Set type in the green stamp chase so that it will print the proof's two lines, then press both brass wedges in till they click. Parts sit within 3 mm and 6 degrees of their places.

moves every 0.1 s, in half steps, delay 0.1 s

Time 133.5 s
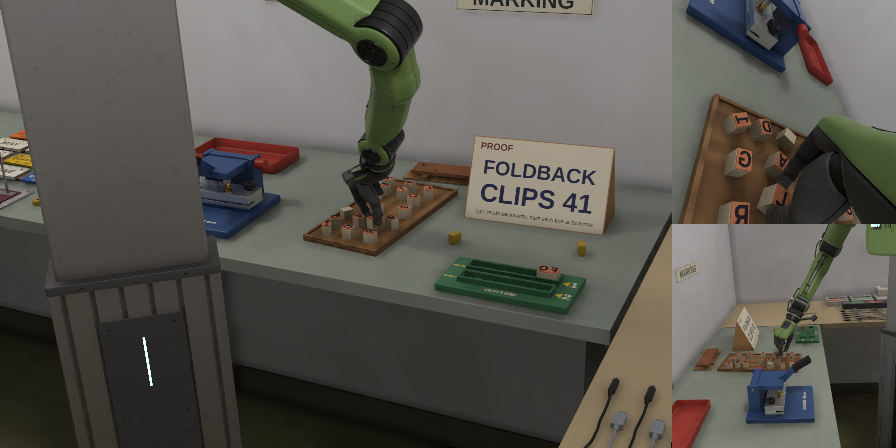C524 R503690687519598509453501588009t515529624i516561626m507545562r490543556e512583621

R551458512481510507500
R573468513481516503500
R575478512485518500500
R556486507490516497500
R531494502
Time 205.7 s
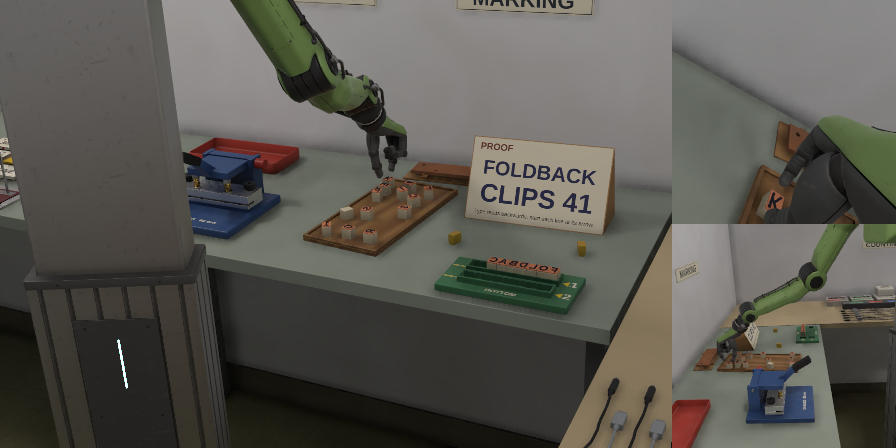C524 R513691746501600499563500578014t516526625i515568625m506543574r490540566e477611664

R502524501
R500520500501500502500
R500512500
hold
R501500498500500500500
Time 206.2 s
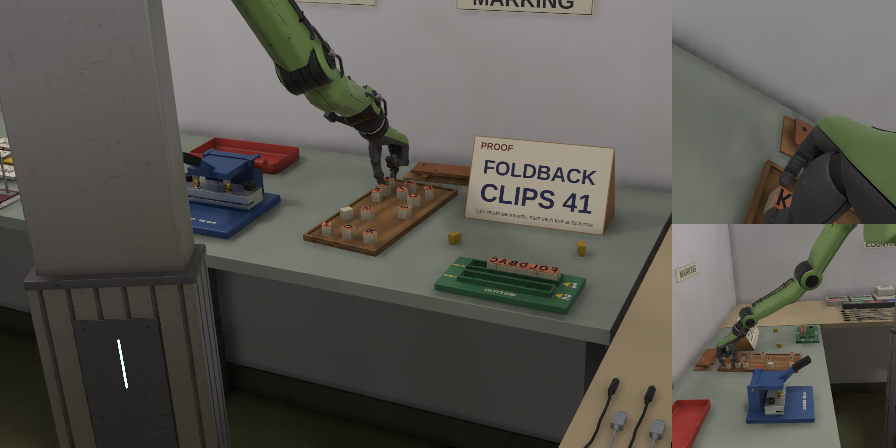C524 R513696746500600500563500577014t516526625i515568625m506543574r490540566e476609668

Rt500505500i500496500
Rt499506500i500495500
Ri500495500
Rt500501500i500499500
Rt501505498i501495498m500500499
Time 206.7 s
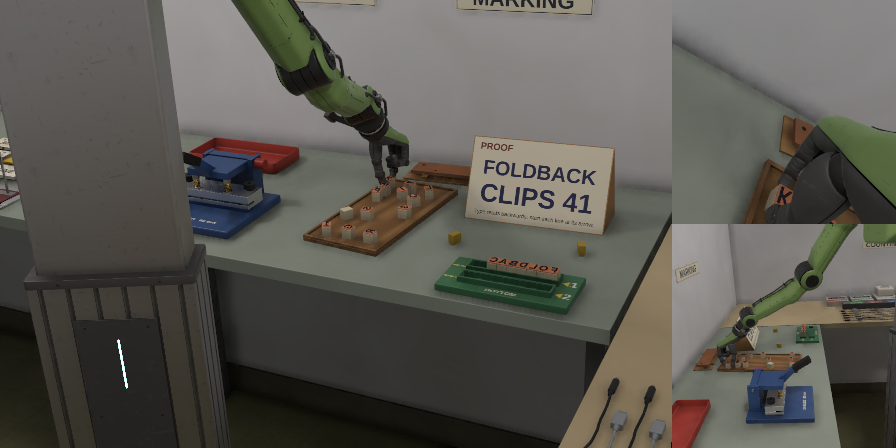C524 R513695746500600500563500577009t515530625i515565626m506544574r490540566e476610667

Rt501510497i501491497m500500497r500500497
Rt501512497i501489497
Rt501511497m500500497r500500497
Rm500500497r500500497
Rm500500497
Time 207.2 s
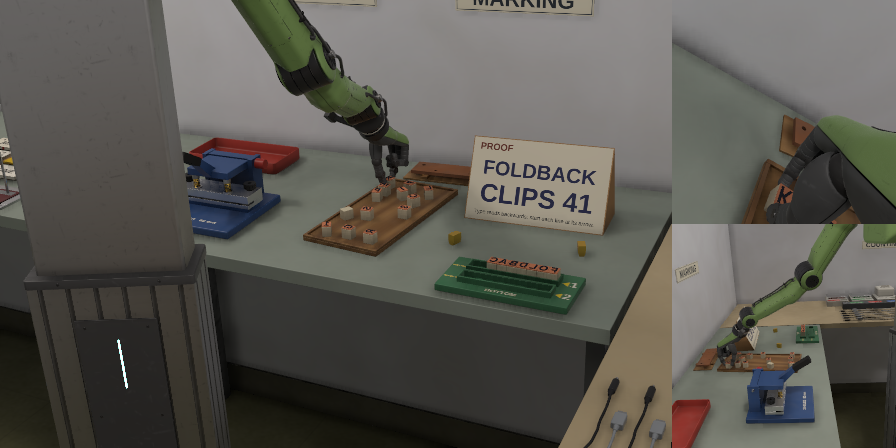C524 R513695746500600500563500577007t515532624i515564625m506544570r490540562e476610667

Rm500500497r500500497
hold
Ri502489497m500500497r500501497
hold
R499498502m500500497r500501498
hold
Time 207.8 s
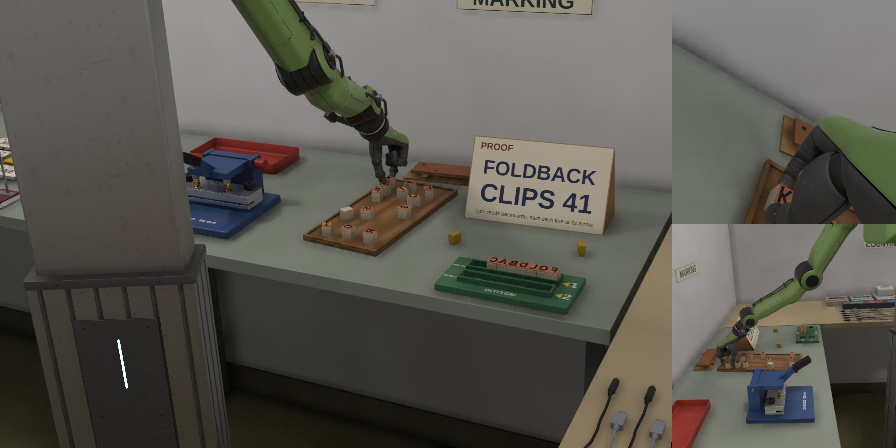C524 R513695746500600500563500577007t515532624i516564625m506544565r490541557e476610667

hold
Rm500501499r500502499
hold
R500492500
R500478500501500498500
R501464498498504499500
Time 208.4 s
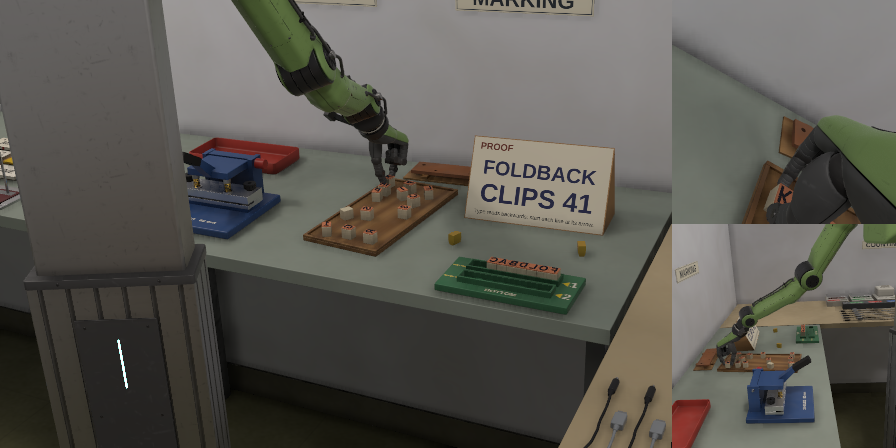C524 R513694746500600500563500577008t515532624i516564625m506545563r490543556e476610667

R501456496497512503500
R505460491495524509500
R507472488494538515500
R506486485493548519500
R506490485495554519500
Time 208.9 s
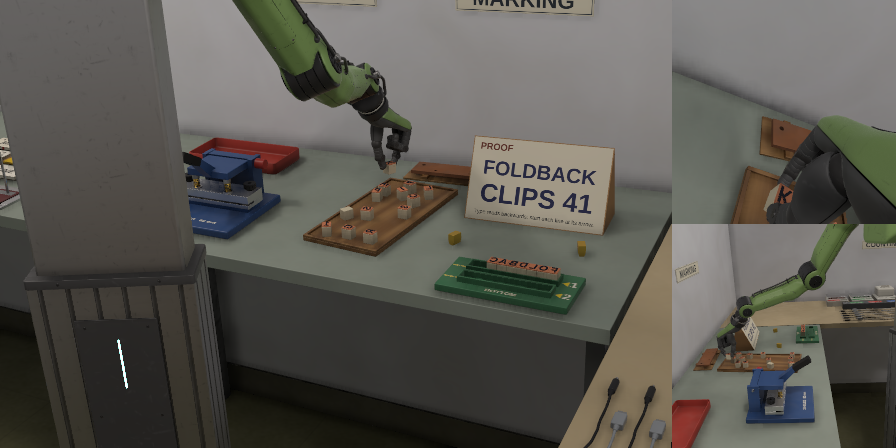C524 R514685744491600497581509559008t515532624i516564625m506545563r490543556e479610663

R507492483493554517500
R507490483494554515500
R505492483494556513500
R503492482495556511500
R503490482494556509500
